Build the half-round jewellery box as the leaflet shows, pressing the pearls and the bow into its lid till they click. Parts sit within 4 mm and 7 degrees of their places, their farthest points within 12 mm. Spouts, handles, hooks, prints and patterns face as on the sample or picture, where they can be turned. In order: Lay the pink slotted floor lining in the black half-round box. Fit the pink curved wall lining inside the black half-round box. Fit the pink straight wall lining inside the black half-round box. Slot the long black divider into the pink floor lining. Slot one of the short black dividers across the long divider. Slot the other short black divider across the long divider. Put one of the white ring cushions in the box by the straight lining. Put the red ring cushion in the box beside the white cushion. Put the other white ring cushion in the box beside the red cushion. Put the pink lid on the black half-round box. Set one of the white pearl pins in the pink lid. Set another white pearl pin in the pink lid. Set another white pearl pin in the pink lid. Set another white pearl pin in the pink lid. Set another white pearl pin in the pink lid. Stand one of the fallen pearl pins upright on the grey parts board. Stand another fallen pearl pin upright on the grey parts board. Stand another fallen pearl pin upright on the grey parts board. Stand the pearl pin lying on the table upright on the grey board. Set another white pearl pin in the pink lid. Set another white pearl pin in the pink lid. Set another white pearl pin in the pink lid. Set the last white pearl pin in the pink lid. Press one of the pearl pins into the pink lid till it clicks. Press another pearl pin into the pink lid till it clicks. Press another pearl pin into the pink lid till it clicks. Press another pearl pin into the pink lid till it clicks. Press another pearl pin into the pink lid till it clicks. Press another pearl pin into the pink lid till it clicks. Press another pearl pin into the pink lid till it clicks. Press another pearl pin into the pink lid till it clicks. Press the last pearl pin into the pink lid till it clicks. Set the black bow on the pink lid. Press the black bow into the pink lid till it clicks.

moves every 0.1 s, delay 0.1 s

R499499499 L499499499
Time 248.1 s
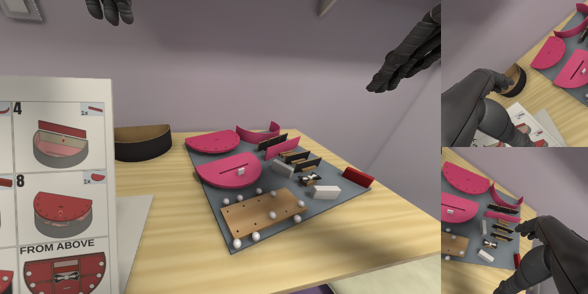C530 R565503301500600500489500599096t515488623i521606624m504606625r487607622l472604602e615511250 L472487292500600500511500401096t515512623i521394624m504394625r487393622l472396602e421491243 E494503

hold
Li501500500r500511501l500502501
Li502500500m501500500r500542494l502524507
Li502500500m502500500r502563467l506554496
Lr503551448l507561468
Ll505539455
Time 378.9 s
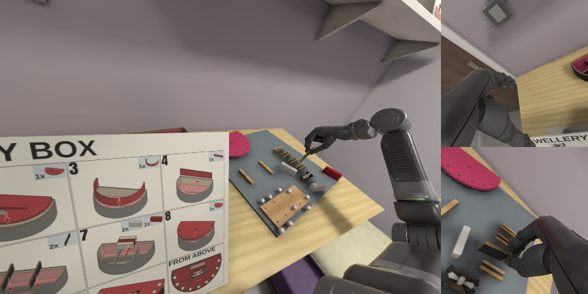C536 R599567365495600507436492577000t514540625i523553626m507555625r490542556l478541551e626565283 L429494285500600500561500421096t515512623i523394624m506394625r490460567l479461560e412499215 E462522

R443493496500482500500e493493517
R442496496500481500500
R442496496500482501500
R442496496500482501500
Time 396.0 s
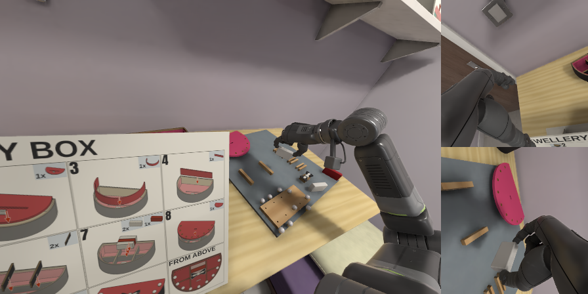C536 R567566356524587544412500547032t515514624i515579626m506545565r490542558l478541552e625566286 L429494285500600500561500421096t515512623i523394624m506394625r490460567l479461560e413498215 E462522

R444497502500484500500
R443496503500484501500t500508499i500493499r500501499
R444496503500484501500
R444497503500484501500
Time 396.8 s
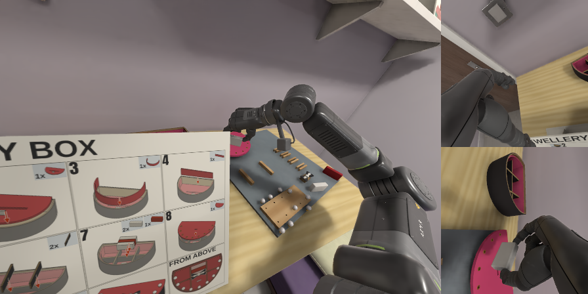C536 R523565359503587550400500507030t515516624i515578625m506545565r490542557l478541552e612548306 L429494284500600500561500421096t515512623i523394624m506394625r490460567l479461560e413498215 E462522

R444499503500484501500e465475525
R445501504500484501500
R444501504501484501500
R445501504501484500500
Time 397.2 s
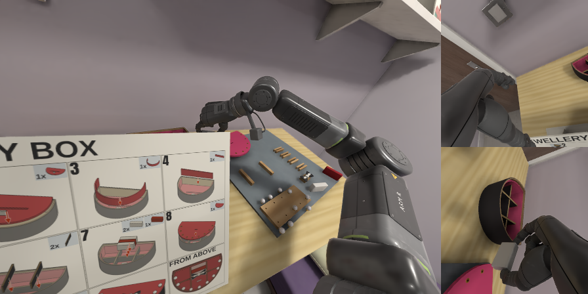C536 R499565360492587549401500484030t515516624i515578625m506545565r490542557l478541552e597538317 L429494284500600500561500421096t515512623i523394624m506394625r490460567l479461560e413498215 E462522

R444500503501484500500t500507499i501492499
R445500503500485501500
R447500503500485501500
R455501503500487501500e455499512
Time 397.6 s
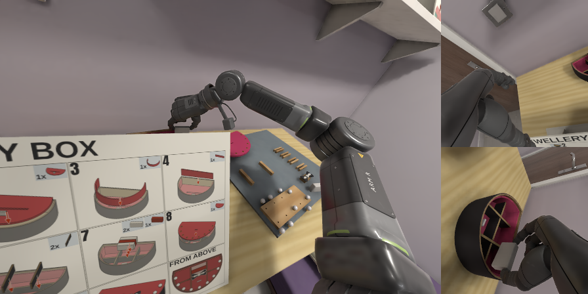C536 R476566362482587546407500463029t515517624i515577625m506545565r490542557l478541552e578534325 L429494284500600500561500421096t515512623i523394624m506394625r490460567l479461560e413498215 E462522

R463500502501489500500e461499508
R474500501501493501500e472500505
R484500500500495501500
R492500500
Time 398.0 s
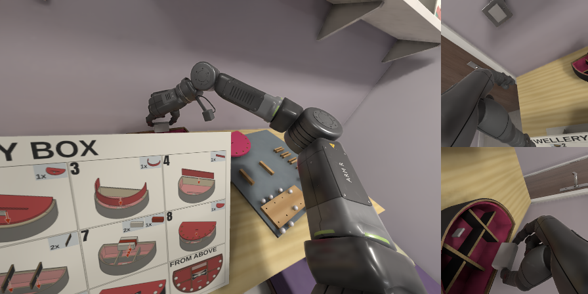C536 R460567363475587543414500448029t515517624i515577625m506545565r490542557l478541552e563534328 L430494284500600500561500421096t515512623i523394624m506394625r490460567l479461560e414498215 E462522

hold
hold
hold
R501503498501500500500
R502508498
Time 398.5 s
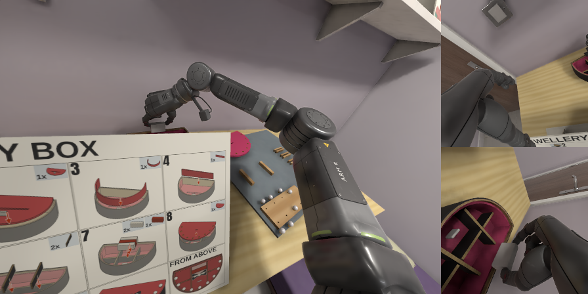C536 R458567363473587542415499447028t515517624i515576625m506545565r490542557l478541552e561535329 L429494284500600500561500421096t515512623i523394624m506394625r490460567l479461560e413498215 E462522

R502513499501500500500
R501515499
R500513499
R500511499
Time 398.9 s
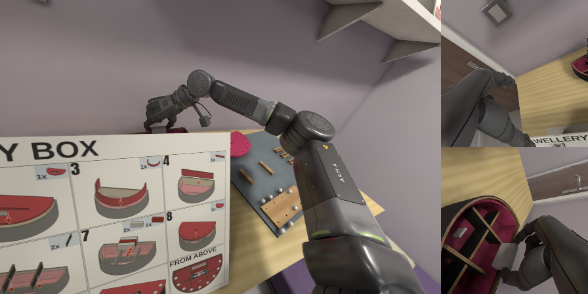C536 R459572363473586543415500447028t515517624i515576625m506545565r490542557l478541552e562537329 L429494284500600500561500421096t515512623i523394624m506394625r490460567l479461560e413498215 E462522

R500510499
R500509498
R499508499
R499507500
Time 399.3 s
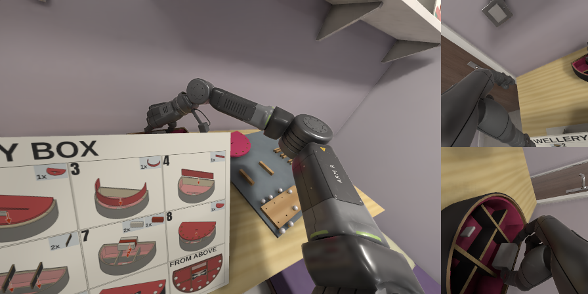C536 R459577363473586543415500447028t515517624i515576625m506545565r490542557l478541552e562539330 L429494284500600500561500421096t515512623i523394624m506394625r490460567l479461560e413498215 E462522

hold
hold
R499498499
hold
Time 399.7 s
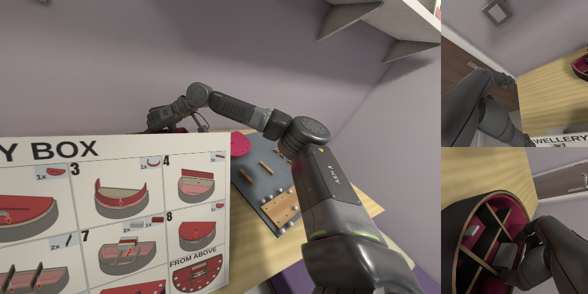C536 R458579364473586543415500447028t515517624i515576625m506545565r490542557l478541552e562540330 L429494284500600500561500421096t515512623i523394624m506394625r490460567l479461560e413498215 E462522

R500499499
Rt500503500i500497500
Rt500499500i500500501
Ri500501500
Rt500498500i500501500
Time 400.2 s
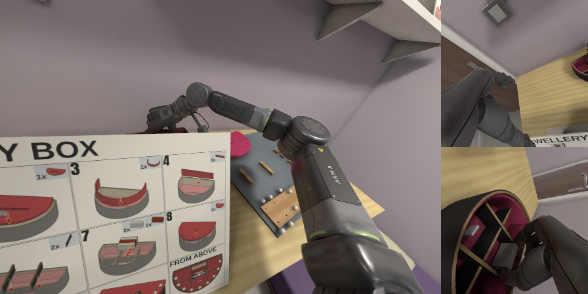C536 R458579364473586543415500447030t515516624i515577626m506545565r490542557l478541552e562540330 L429494284500600500561500421096t515512623i523394624m506394625r490460567l479461560e413498215 E462522

Rt500498500i500502499
Rt500497500i500503500
Rt500492500i500508500m500499504r500500502l500499502
Rt500488500i500512500m500500506r500500504l500500503
